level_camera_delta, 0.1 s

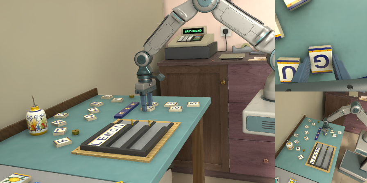R 13 384 1339, 0 100 0, -53 0 -85, 41. Base. Camera 398, -2 22 97, 100 8 0

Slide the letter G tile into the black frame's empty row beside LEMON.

R500494500500500500490 B500500500
